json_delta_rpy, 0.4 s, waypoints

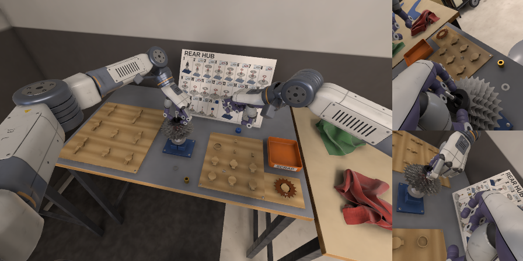R 589 -4 196, 10 18 -98, 49 85 21, 30, tips 16 16 107, 16 79 108, 6 44 75, -10 40 66, -21 39 60. L 588 198 140, -16 4 -99, 27 96 0, 20, tips 19 -22 107, 17 -69 108, 6 -45 63, -10 -42 56, -22 -42 51. Base. Head 13 45. Camera 127 19 591, 68 16 -71, 23 -97 0

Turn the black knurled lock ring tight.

{"right": {"position": {"x": 1.9, "y": -0.5, "z": -0.4}, "rotation": {"roll": -0.7, "pitch": -0.2, "yaw": 0.3}, "thumb": {"thumb_x": -0.4, "thumb_y": 0.5, "thumb_z": 0.1}, "index": {"index_x": -0.2, "index_y": -0.2, "index_z": -0.1}, "middle": {"middle_x": 0.0, "middle_y": -0.3, "middle_z": 0.3}, "ring": {"ring_x": -0.1, "ring_y": 0.1, "ring_z": -0.2}, "little": {"little_x": 0.2, "little_y": 0.4, "little_z": 0.0}}, "left": {"position": {"x": 2.3, "y": -0.2, "z": -0.6}, "rotation": {"roll": 0.0, "pitch": 0.3, "yaw": -25.1}, "grip": 0.05, "thumb": {"thumb_x": -0.8, "thumb_y": -12.6, "thumb_z": -4.5}, "index": {"index_x": 2.0, "index_y": 12.1, "index_z": -4.8}, "ring": {"ring_x": -0.1, "ring_y": -0.2, "ring_z": -0.1}, "little": {"little_x": 0.6, "little_y": 0.9, "little_z": 0.5}}, "base": {"forward": -0.6, "left": 0.1, "turn_left": 0.0}}
